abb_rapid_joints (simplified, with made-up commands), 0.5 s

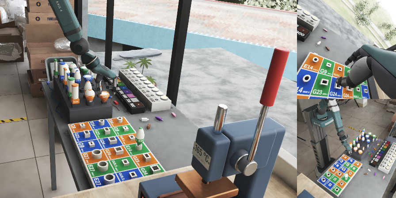R joints 20 43 112 -13 1, 589 -177 235, 2 0 -100, 93 -35 2, 28, tips 15 17 124, 15 77 125, 6 43 74. Torso joints 937. Base. Camera 188 -1330 787, 42 80 -42, 90 -43 10
MoveAbsJ [20.1,43.5,112.1,-13.5,0.9], v10, fine, tool0;
g_MoveTo 28.2;
Set_thumb [15.2,16.9,124.4];
Set_index [14.7,76.7,125.0];
Set_middle [6.4,43.5,74.1];
Set_torso [936.6];
Set_base [0.0,0.0,0.0];

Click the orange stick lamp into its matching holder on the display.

MoveAbsJ [9.9,37.7,127.0,-22.0,0.5], v300, fine, tool0;
g_MoveTo 27.9;
Set_thumb [15.2,16.7,124.4];
Set_middle [6.4,43.6,74.0];
